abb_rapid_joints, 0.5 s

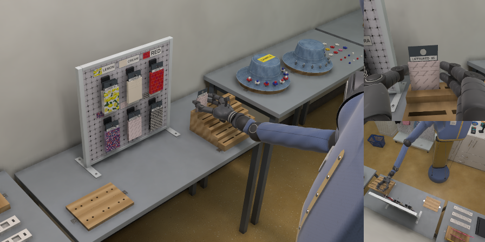R joints -7 44 9 63 16 12 146, 710 -1008 932, 89 -46 0, -46 -88 -12, 73, tips 0 -49 177, 15 45 178, -15 49 178. Torso joints 914. Base. Camera 221 834 2076, 26 -79 -56, -94 -34 5
MoveAbsJ [-6.7,44.1,8.8,62.8,15.5,12.1,146.4], vmax, fine, tool0;
g_MoveTo 73.3;
Set_thumb [0.0,-48.6,176.9];
Set_index [15.2,45.4,178.0];
Set_middle [-15.2,48.9,178.2];
Set_torso [914.3];
Set_base [0.0,0.0,0.0];

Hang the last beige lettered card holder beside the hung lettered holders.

MoveAbsJ [-10.3,46.4,10.9,69.9,15.1,6.5,147.7], vmax, fine, tool0;
g_MoveTo 58.3;
Set_thumb [0.0,-44.3,176.6];
Set_index [15.2,43.0,178.3];
Set_middle [-15.2,45.9,178.1];
Set_base [0.1,0.0,0.0];
